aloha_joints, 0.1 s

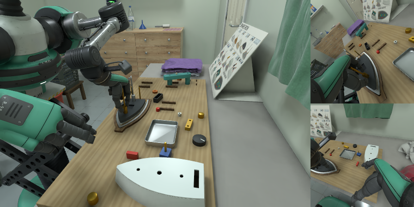R joints 145 105 -120 125 -76 67 -144, 418 -288 154, -17 57 -80, 98 2 -20, 96, tips 15 -9 124, 23 102 126, 7 103 125, -10 40 66, -21 39 60. L joints 112 -5 -103 84 92 -115 168, 441 -43 72, 4 4 -100, -14 -99 -4, 12, tips 15 -27 124, 15 -66 125, 6 -44 74, -10 -41 66, -21 -39 60. Torso joints 174. Base. Camera 669 -533 364, -21 85 -48, 98 21 -4
[1.963, -0.087, -1.804, 1.468, 1.608, -2.014, 2.931, 0.13, 0.015, -0.027, 0.124, 0.015, -0.066, 0.125, 0.006, -0.044, 0.074, -0.010, -0.041, 0.066, -0.021, -0.039, 0.060, 2.529, 1.833, -2.102, 2.189, -1.328, 1.175, -2.514, 1.00, 0.015, -0.009, 0.124, 0.023, 0.102, 0.126, 0.007, 0.103, 0.125, -0.010, 0.040, 0.066, -0.021, 0.039, 0.060, 0.174, 0.000, 0.000, 0.000]

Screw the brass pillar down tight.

[1.986, -0.114, -1.836, 1.410, 1.696, -2.000, 2.993, 0.12, 0.016, -0.027, 0.124, 0.015, -0.066, 0.125, 0.006, -0.044, 0.074, -0.010, -0.041, 0.066, -0.021, -0.039, 0.060, 2.528, 1.833, -2.103, 2.189, -1.329, 1.174, -2.514, 1.00, 0.015, -0.009, 0.124, 0.024, 0.103, 0.126, 0.006, 0.103, 0.125, -0.010, 0.040, 0.066, -0.021, 0.039, 0.060, 0.174, 0.000, 0.000, 0.000]
